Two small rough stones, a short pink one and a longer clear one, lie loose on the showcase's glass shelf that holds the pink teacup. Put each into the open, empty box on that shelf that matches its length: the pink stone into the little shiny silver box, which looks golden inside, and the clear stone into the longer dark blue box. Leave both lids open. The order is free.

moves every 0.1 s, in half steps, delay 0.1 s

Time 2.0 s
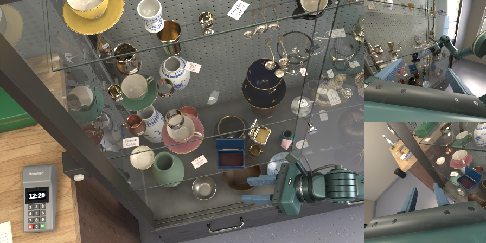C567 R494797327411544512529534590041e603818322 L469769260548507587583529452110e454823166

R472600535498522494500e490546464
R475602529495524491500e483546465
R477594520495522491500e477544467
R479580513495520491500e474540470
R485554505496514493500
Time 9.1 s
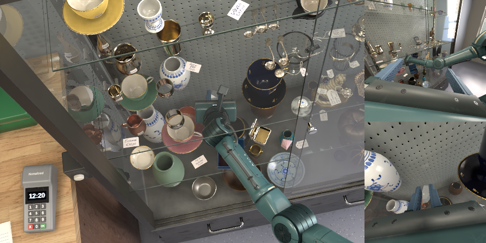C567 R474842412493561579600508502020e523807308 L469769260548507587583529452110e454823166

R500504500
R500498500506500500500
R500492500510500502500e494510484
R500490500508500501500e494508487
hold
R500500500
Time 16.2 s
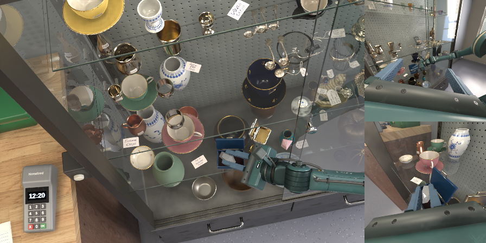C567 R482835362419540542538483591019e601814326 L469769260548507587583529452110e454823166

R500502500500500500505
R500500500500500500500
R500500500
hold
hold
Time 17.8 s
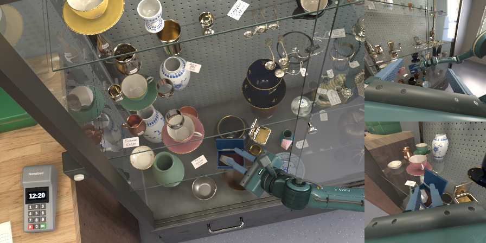C567 R488831362435538565565484574024e597827317 L469769260548507587583529452110e454823166

R523490509501532504500e470536468
R523494509503534503500
R525492510503534503500
R525494510503536503500
R526494512503536503500
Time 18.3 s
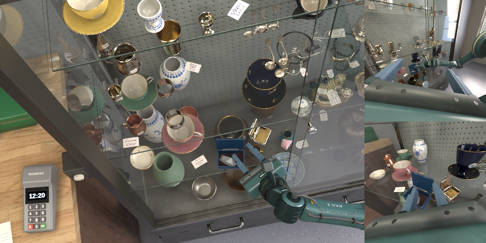C567 R495829364456535582585486551037e589835310 L469769260548507587583529452110e454823166

R526494512503536503500
R527494513503536503500
R529496512501536502500
R526496512501534502500
R525496510503534503500
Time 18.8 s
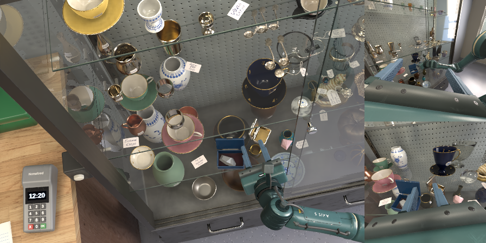C567 R502827367484533593597487521037e579838306 L469769260548507587583529452110e454823166

R525496510504534502500
R526498512503532500500
R526500515503534500500
R529504515503536503500
R530508513504538502500
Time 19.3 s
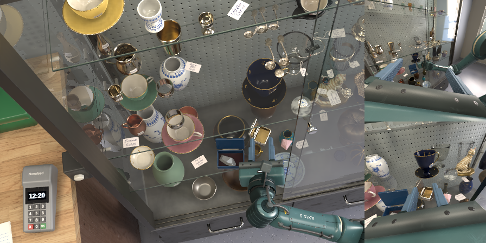C567 R509827370513531594599489491037e570839304 L469769260548507587583529452110e454823166

R532512512503536500500
R533518511500534500500
R532522509500530500500e476504484
R529524506500522500500e479510473
R522524504500516500500e489510478
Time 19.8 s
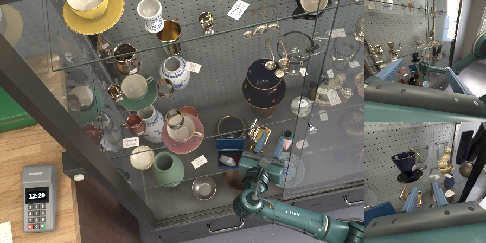C567 R517832373540530587592489462037e563840301 L469769260548507587583529452110e454823166

R514516504
R506506500500504500500
hold
hold
R509512498497504500500
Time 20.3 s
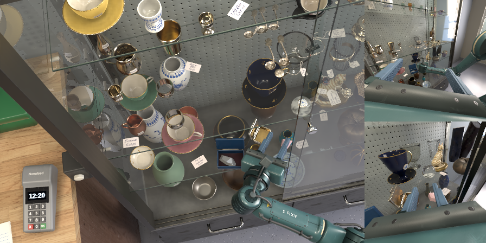C567 R520834373545530584589489456037e562840300 L469769260548507587583529452110e454823166

R517524496496506501500e499508480
R519532494496508501500e497512469
R516530497496508501500e496510474
R511526498
R507520499497504500500
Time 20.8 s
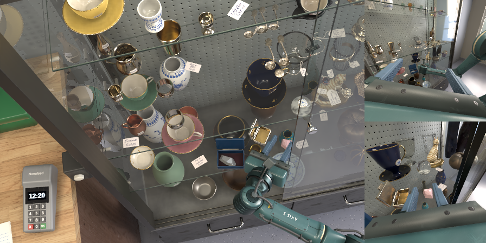C567 R524841372549534580587488452037e562842295 L469769260548507587583529452110e454823166

R503510500
hold
hold
R500500500500500500481
hold
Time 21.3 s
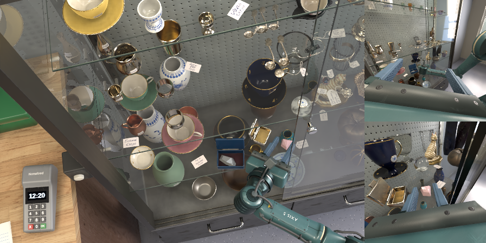C567 R524843372550534579586488451036e562842295 L469769260548507587583529452110e454823166

hold
hold
R500498500503500500497
R500490500509498495500
R500486500512498492500
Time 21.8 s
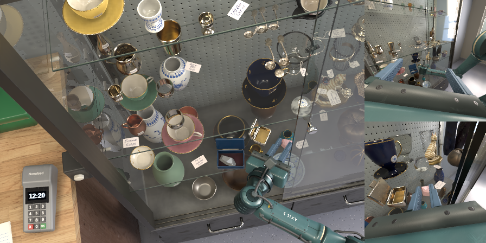C567 R524842372550531580586488451019e562842295 L469769260548507587583529452110e454823166

R499486498512500492500
R499490498509500495500
hold
R500498500
hold
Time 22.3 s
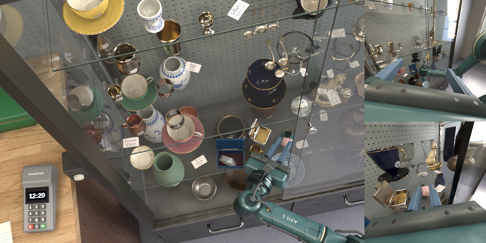C567 R524840372551525582586488450019e563842295 L469769260548507587583529452110e454823166

hold
R491490502500498506500
R481480503499494514500
R471472504497490521500
R466472506497486524500
R461478510497486527500
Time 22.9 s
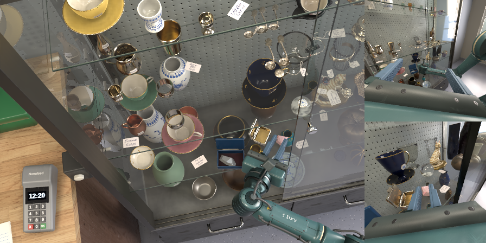C567 R518834373540533585590501457019e561842296 L469769260548507587583529452110e454823166

R461486513494486527500
R468494515493488522500
R476502512493490517500
R484506509495492512500
R491506505497494508500
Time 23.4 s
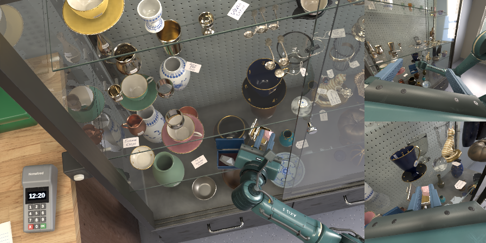C567 R511834376526543586593514465019e558841296 L469769260548507587583529452110e454823166

R497506503
R498504501498500501500
R498502501498500501500
R500500500
hold
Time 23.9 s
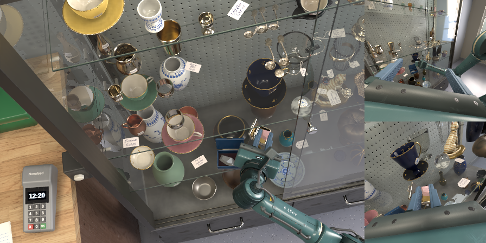C567 R510834376524545586593515466019e558841296 L469769260548507587583529452110e454823166

hold
R497500503498498501500
R495502504497496505500
R497506505495494507500
R497510505494494508500
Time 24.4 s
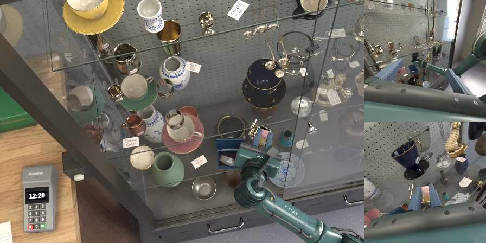C567 R510835377521547586593517468019e558841296 L469769260548507587583529452110e454823166

R495512504495496507500
R496514501
R500514500
R500510500500498500500
R500506500
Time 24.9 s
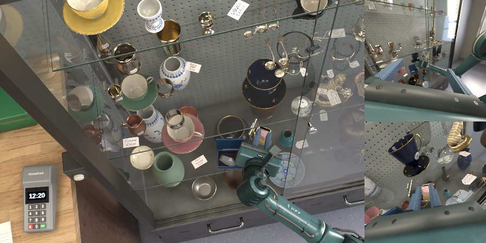C567 R509838378517549585593520470019e559841295 L469769260548507587583529452110e454823166

R500502500500500500505
hold
hold
hold
hold
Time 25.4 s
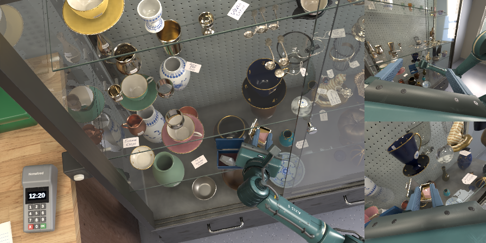C567 R509838378517549585593520469024e559841295 L469769260548507587583529452110e454823166

hold
R499490487500496497500
R496480471502490493521
R492472454505484490500
R488466444505480488500
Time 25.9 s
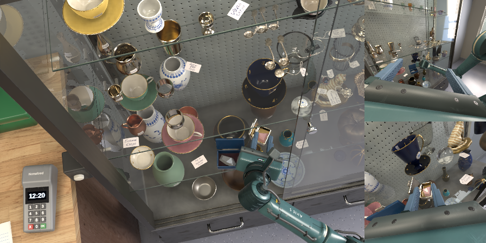C567 R508834371513547587596515478043e561843294 L469769260548507587583529452110e454823166

R485460431505476485500
R483456422507474483500
R481460424507476483500
R483466435507480486500
R485474449505484490500
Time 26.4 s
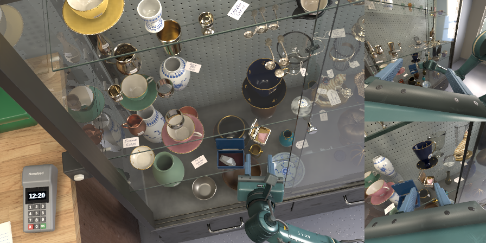C567 R504824353500541591600503499045e565845291 L469769260548507587583529452110e454823166

R489480462503488492500
R493490480502492496500
hold
hold
hold
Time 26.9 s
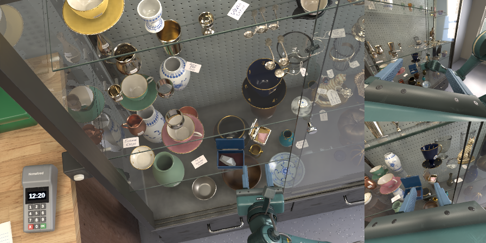C567 R503822349496540592600501504045e565845290 L469769260548507587583529452110e454823166

hold
hold
hold
hold
hold
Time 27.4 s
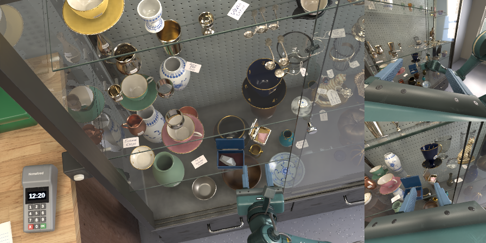C567 R503822349496540592600501504045e565845290 L469769260548507587583529452110e454823166

hold
hold
hold
hold
hold
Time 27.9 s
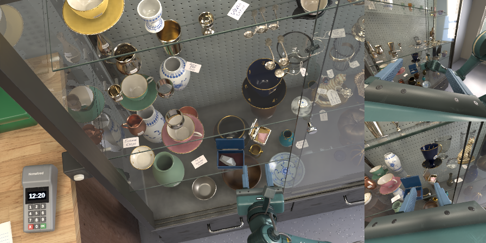C567 R503822349496540592600501504045e565845290 L469769260548507587583529452110e454823166

done
